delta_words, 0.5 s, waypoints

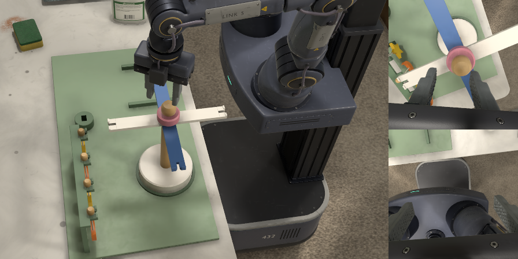R 65 885 1269, 0 100 0, -18 0 98, 110. L -4 921 812, 0 100 0, 95 0 -31, 45. Camera 1216, 5 78 62, 100 -7 0

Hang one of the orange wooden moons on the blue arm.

R left 1 L left 72 away 9 tipnear 1 ccw 33
